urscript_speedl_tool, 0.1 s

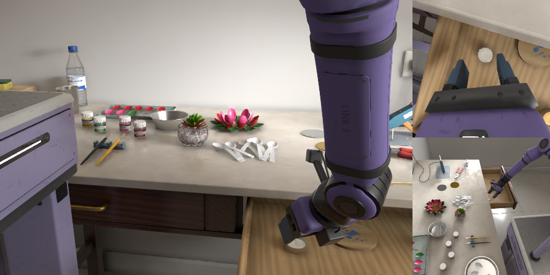R 176 370 609, -20 75 63, 95 0 31, 58. Camera 435, 0 31 95, 100 0 0

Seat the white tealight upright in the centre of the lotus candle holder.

speedl(in_tool([0.006, 0.011, -0.002, -0.07, 0.01, 0.07]), a=5)
rq_move(99)
